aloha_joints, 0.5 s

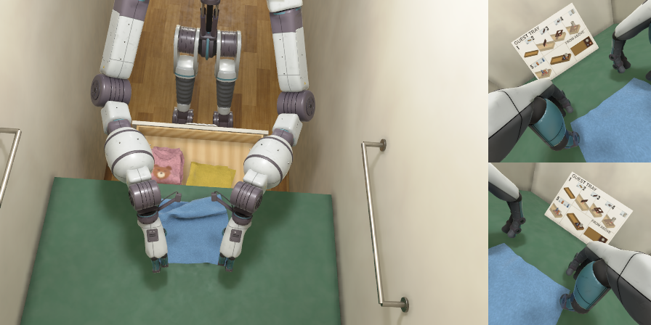R joints 43 16 -31 76 22 -63 19, 825 -99 864, 2 7 -100, 99 15 3, 46, tips 21 25 153, 30 91 155, 6 91 154. L joints 42 18 -32 79 21 -66 24, 809 113 867, 0 -6 -100, -100 9 0, 46, tips 21 -24 154, 30 -91 155, 6 -92 154. Torso joints 569. Base. Camera 1249 18 2385, -46 9 -88, -2 99 11
[0.738, 0.308, -0.563, 1.381, 0.362, -1.160, 0.419, 0.39, 0.021, -0.024, 0.154, 0.030, -0.091, 0.155, 0.006, -0.092, 0.154, 0.751, 0.274, -0.545, 1.326, 0.378, -1.104, 0.334, 0.38, 0.021, 0.025, 0.153, 0.030, 0.091, 0.155, 0.006, 0.091, 0.154, 0.569, 0.000, 0.000, 0.000]

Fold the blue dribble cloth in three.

[0.735, 0.304, -0.566, 1.382, 0.345, -1.164, 0.432, 0.39, 0.021, -0.024, 0.153, 0.030, -0.090, 0.155, 0.006, -0.091, 0.154, 0.747, 0.277, -0.549, 1.346, 0.378, -1.144, 0.341, 0.38, 0.021, 0.025, 0.153, 0.030, 0.090, 0.155, 0.006, 0.091, 0.154, 0.569, 0.000, 0.000, 0.000]
